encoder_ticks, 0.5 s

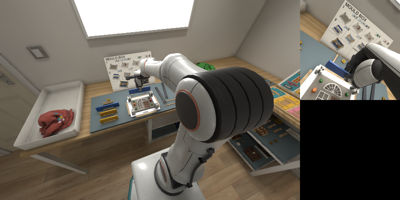R joints 4 -3 119 0 27 -15, 615 -2 145, 6 2 -100, 100 -1 6, 0, tips 21 55 177, 33 77 178, 9 76 178, -14 60 80, -31 59 72. Torso joints 403. Base. Camera 15 129 669, 64 -23 -74, -34 -94 0
2090,2019,3407,2050,2351,1881,0,21,55,177,33,77,178,9,76,178,-14,60,80,-31,59,72,403,0,0,2048

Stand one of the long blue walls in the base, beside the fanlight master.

2086,2030,3425,2043,2315,1901,0,24,81,167,31,66,173,8,63,172,-14,61,79,-30,59,73,403,0,0,2048
